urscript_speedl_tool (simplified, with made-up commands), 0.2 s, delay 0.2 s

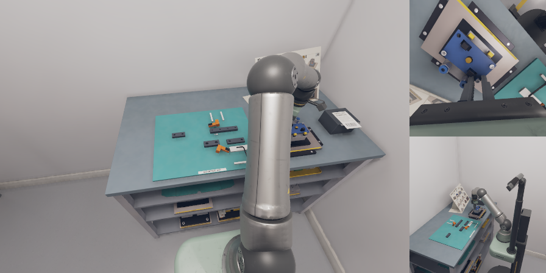R 374 560 569, 0 100 0, -57 0 -82, 15. Base. Head -9 49. Camera 660, 0 75 66, 100 0 0

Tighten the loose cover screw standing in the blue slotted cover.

speedl(in_tool([0.000, 0.000, -0.033, 0.00, 0.00, -0.46]), a=5)
rq_move(221)
set_base([0.000, 0.000, 0.00])
set_head([0.00, 0.00])
